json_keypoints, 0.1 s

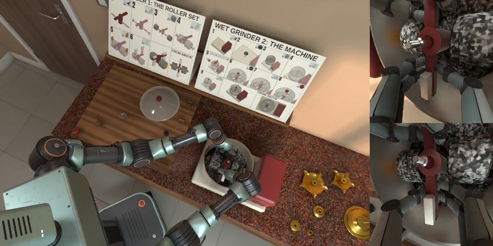R 639 -7 175, -8 42 -90, 65 -67 -37, 14, tips 0 -16 145, 12 18 146, -12 14 147. L 706 56 174, 30 -42 -86, -55 66 -52, 14, tips 0 16 145, 12 -15 146, -12 -14 147. Base. Camera 378 -116 1300, 17 34 -92, 90 -43 0
{"right": {"points": [647.6, -57.6, 282.8, 627.4, 4.7, 180.8, 649.7, -18.2, 168.2], "thumb": [0.0, -15.8, 145.5], "index": [11.5, 17.7, 145.9], "middle": [-11.5, 13.7, 147.1]}, "left": {"points": [670.0, 107.0, 276.9, 696.7, 67.3, 165.6, 715.3, 45.2, 183.0], "thumb": [0.0, 16.5, 144.8], "index": [11.5, -15.0, 146.0], "middle": [-11.5, -13.8, 146.6]}, "base": [0.0, 0.0, 0.000]}

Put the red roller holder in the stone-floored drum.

{"right": {"points": [647.0, -57.8, 282.8, 623.8, 7.4, 182.4, 651.7, -21.3, 166.6], "thumb": [0.0, -20.8, 145.5], "index": [11.5, 21.7, 145.9], "middle": [-11.5, 20.6, 147.1]}, "left": {"points": [669.7, 106.8, 277.7, 694.4, 69.2, 164.7, 716.3, 43.2, 185.1], "thumb": [0.0, 18.6, 144.7], "index": [11.5, -17.3, 145.9], "middle": [-11.5, -17.8, 146.6]}, "base": [0.1, -0.1, 0.000]}
